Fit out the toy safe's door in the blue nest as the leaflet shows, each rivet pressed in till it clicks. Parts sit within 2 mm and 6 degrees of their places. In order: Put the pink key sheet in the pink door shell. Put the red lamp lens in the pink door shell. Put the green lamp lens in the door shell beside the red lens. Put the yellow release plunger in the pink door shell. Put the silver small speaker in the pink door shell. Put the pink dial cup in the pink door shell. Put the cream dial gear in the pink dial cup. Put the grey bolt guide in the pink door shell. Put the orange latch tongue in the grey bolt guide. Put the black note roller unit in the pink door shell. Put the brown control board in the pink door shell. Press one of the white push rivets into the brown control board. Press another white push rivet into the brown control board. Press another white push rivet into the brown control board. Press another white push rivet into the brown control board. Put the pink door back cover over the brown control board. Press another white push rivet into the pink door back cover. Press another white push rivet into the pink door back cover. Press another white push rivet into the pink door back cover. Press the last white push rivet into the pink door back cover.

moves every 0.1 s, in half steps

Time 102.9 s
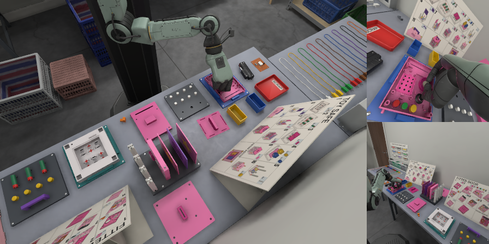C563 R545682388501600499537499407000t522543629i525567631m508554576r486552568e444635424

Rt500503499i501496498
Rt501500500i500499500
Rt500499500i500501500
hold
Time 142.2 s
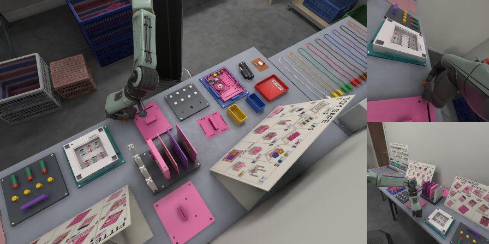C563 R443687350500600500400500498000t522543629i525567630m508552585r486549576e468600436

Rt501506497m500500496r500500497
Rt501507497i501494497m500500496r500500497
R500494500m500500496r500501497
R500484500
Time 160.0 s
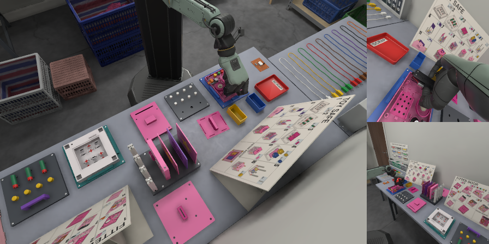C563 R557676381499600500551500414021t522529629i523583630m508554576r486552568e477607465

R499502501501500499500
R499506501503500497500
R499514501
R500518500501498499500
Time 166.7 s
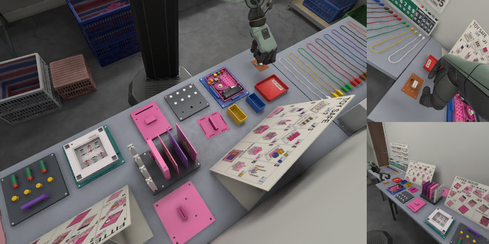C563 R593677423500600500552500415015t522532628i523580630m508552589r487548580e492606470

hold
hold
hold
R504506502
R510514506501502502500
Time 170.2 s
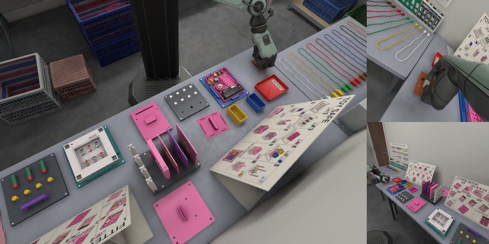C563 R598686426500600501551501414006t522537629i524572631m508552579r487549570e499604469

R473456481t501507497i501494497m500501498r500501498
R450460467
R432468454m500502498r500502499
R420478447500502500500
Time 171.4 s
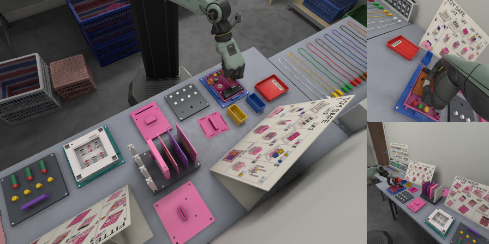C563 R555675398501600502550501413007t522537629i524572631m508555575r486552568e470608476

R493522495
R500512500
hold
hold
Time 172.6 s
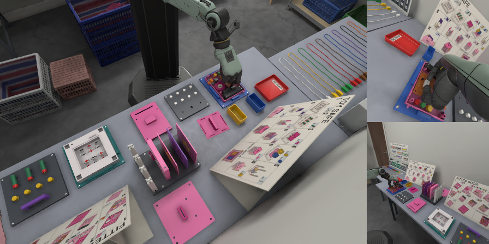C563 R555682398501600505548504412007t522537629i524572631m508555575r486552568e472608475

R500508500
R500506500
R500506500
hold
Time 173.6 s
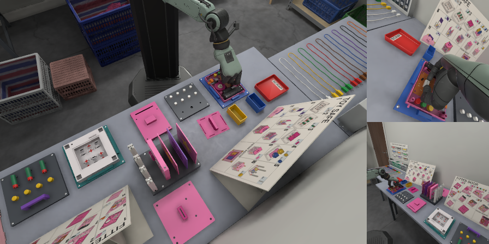C563 R555682398501600505548504412008t522537629i524573630m508555575r486552568e472608475

R500488500t500498500i500502500
R500484500t500496500i499505500m500499505r500498504
R500480500t500498500m500499507r500497507
R497476499m500500507r500497508
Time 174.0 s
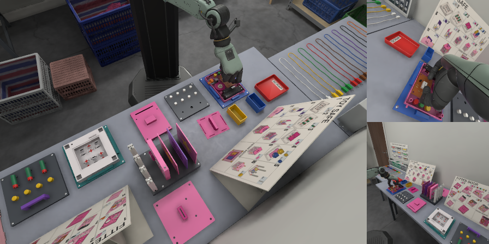C563 R555678398501600505548504412013t522534629i523578631m508553581r487549573e471608475

R491472493t500501500m500500507r500499507
R485470490m500499506
R482474490m500499505r500500503
R482480490m500499503
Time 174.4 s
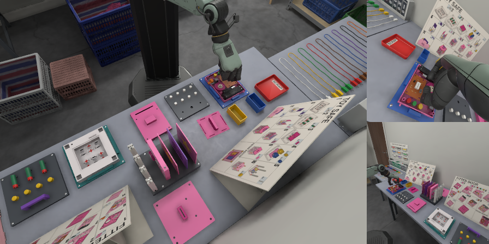C563 R551672396501600505548504412012t522534629i523578631m508553588r487548579e470608476

R488490495
R496498498
hold
hold
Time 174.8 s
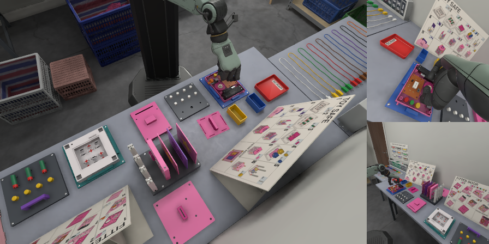C563 R550672395501600505548504412012t522534629i523578631m508552589r487548580e469608477

R493500500500506500500t500502500i500498500
R482502497500514500500t500501500i500499500
R472502496498520501500t500503499i500497499m500500499r500500499
R464502493498526501500t500500499i500499500m500500501r500501500
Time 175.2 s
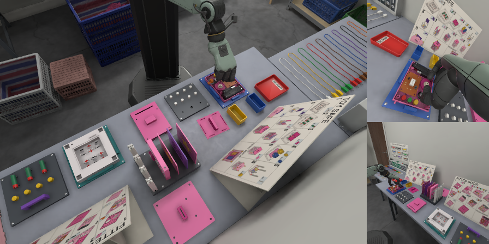C563 R546672395501600504537504407009t522536628i523576630m508552589r487548579e468608478

R457504493498532501500t500499500r500500501
R454504492498534501500t500501499i500498499m500501500r500500499
R454504492497534502500t500500501i500499500m500501500r500499500
R454504492497534502500t501500500
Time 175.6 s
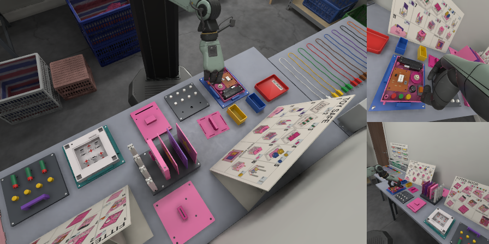C563 R535673393502600503512502401008t522536628i524575630m508553589r487548579e465608481

R454504492498534501500t500502499i500497499m500500499r500500499
R454504492499536503500t500499500i500500501m500500501r500501500
R456506491499536503500t500502499i500498499m500499500
R456508491499534503500t500500501i500501501m500500501r500500501
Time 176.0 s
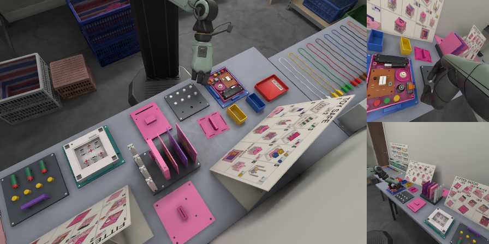C563 R525674391502600502484502401007t522537628i524574630m508552589r487549579e464608482

R453510491498534504500t500501500i500499499
R453512491498534504500t500501501i500501501
R458518492499532503500
R464524493499528503500
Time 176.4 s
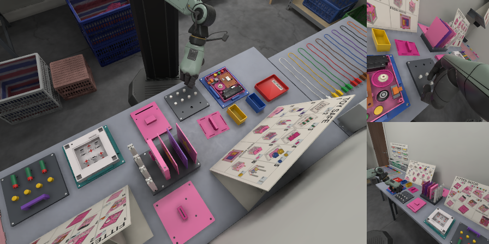C563 R515677390501600500460500408006t523538629i524575631m508553590r487548580e465608482

R475528494499520503500
R485532497499512503500
R493528500500506500500
R498524501
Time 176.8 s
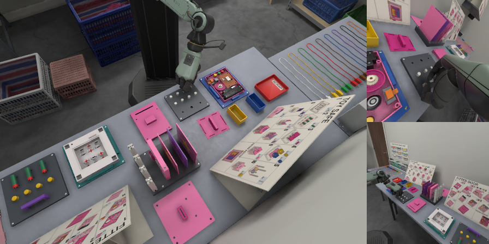C563 R512684389500600500452500412006t523538629i524575631m508553590r487548580e466608480

R500516500
R500512500
hold
hold
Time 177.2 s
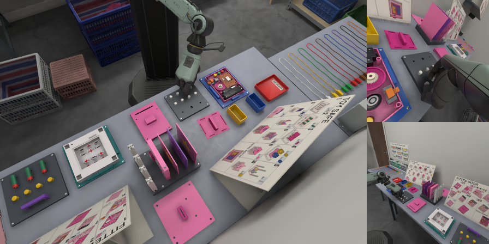C563 R512686389500600500452500412006t523538629i524575631m508553590r487548580e466608480

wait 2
Rt499503500i500496500
Rt500504500i501494500
Rt500504500
Rt500503500i501494500
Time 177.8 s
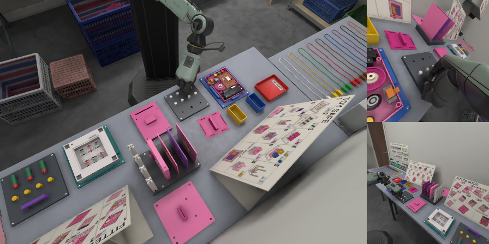C563 R512686389500600500452500412000t522542629i525570631m508553590r487548580e466608480

Rt500498500i500494500
Rt500499499i500499499
Rt500502498i500498498m500500499r500500499
Rt501505498m500500496r500500497
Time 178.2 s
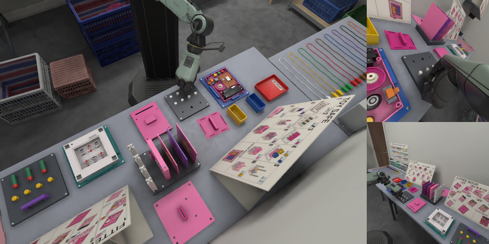C563 R512686389500600500452500412000t522541628i525567630m508553590r487548579e466608480

Ri501497499r500500496
Rt501505499m500500496
Ri501496498m500500496r500500497
Rt500506498i500495498m500500496r500500497
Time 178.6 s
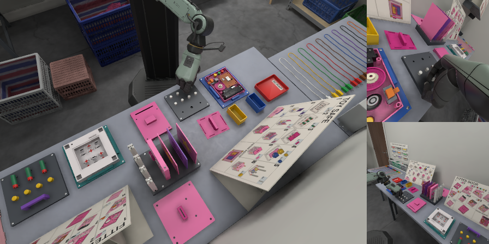C563 R512686389500600500452500412000t523542629i525567631m508553584r487548575e466608480

Ri500494497m500500496r500500497
R500496500t501507497i501493497m500500496r500501497
R500484500t501507497m500500496r500501497
R507468500500502500500
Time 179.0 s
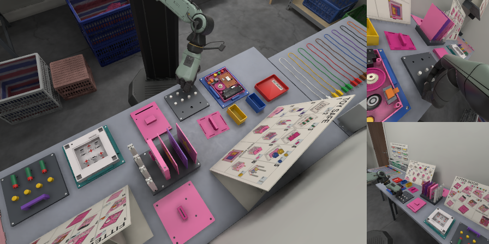C563 R512684389500600500452500412000t522542629i525567631m508553579r487549571e466608480

R520452502500506500500m500501497r500501497
R546452503500516500500
R576462504501526502500
R600474504501532502500r500502499
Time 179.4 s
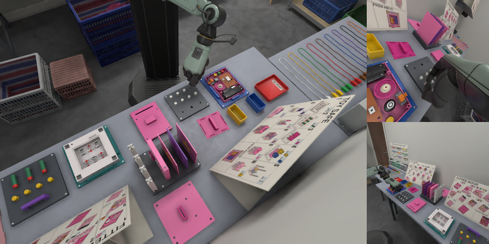C563 R522675390500600499442500418000t522542629i525567631m508554576r487550568e472608474

R607486505501536502500
R604494504502536499500
R601498506502534499500
R589504506502530499500
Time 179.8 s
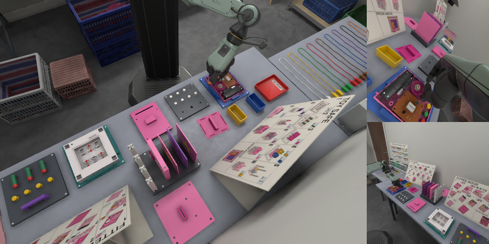C563 R545673390500600499422499437000t522542629i525567631m508554576r487552568e494604460

R569518504502524499500
R545528502502516499500
R520528502
R503518501
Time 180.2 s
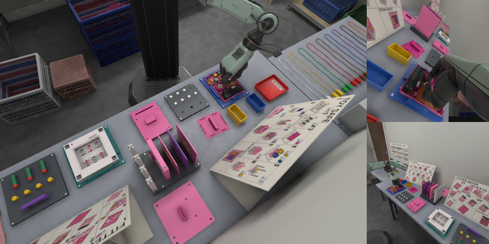C563 R556678391500600499415499447000t522542629i525567631m508554576r487552568e508598454

hold
R500500500500500500500
hold
hold
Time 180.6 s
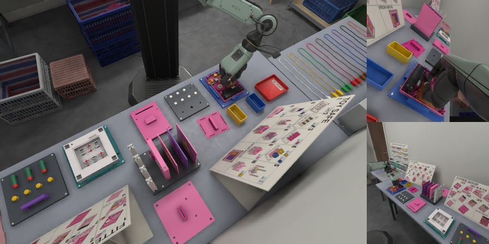C563 R555679391500600500415500447000t522542629i525567631m508554576r487552568e509598453

hold
R497504499499500498500
R496510498498502497500
R496512498
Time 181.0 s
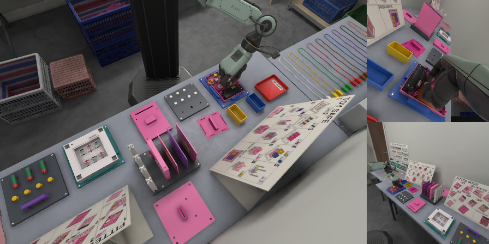C563 R555680391501600499415500448000t522542629i525567631m508554576r487552568e508598453

R499512498
R500510500
R500506500
hold
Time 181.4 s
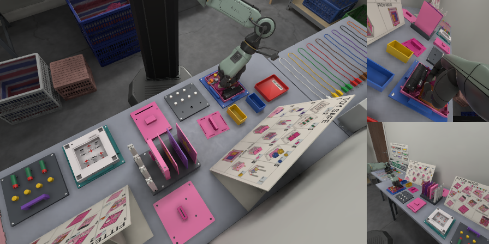C563 R555682391501600498414500448000t522542629i525567631m508554576r487552568e508598453

hold
R500500500
R500494500
R499490498
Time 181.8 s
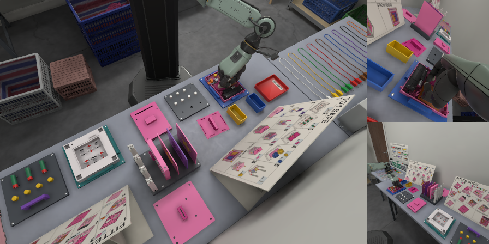C563 R555681390501600499415500448000t522542629i525567631m508554576r487552568e508598453

R497490499
hold
hold
hold
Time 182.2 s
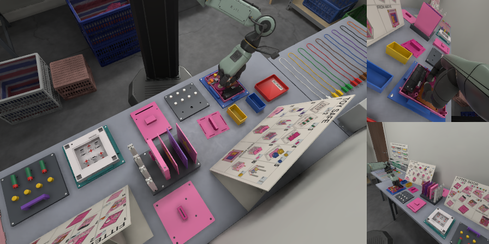C563 R555680390501600499415500448000t522542629i525567631m508554576r487552568e508598454

R503502501499500498500
R504506502498500497500
R501508502
R498508501
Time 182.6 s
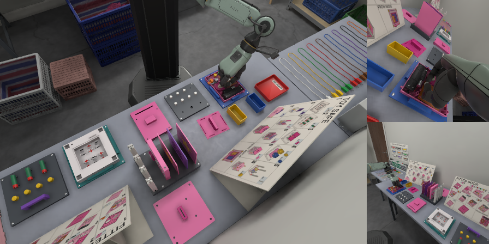C563 R555681391503600498415501448000t522542629i525567631m508554576r487552568e507598454

R500508500
hold
R500502500
hold
